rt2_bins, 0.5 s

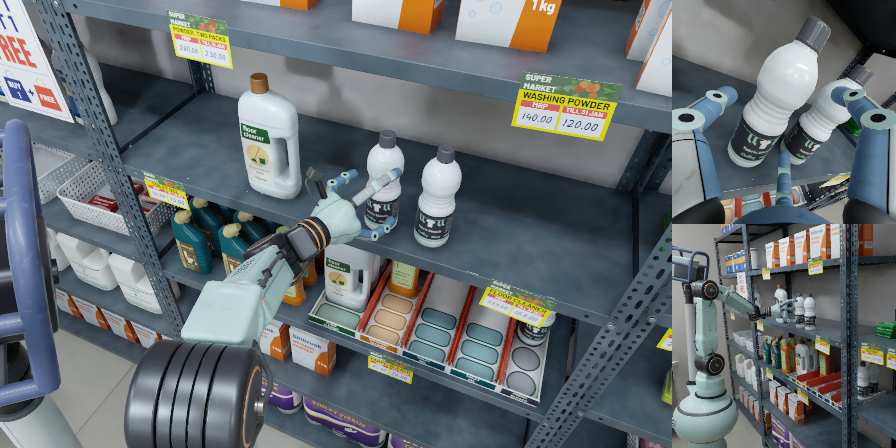R 541 13 498, 93 -36 -1, -36 -93 -1, 115, tips 0 -65 147, 57 33 147, -57 33 147. Base. Camera -122 -197 1071, 66 29 -69, 40 -91 0

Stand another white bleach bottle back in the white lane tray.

0 155 118 128 128 128 128 50 128 128 128 128 128 128 128 128 128 128 128 128
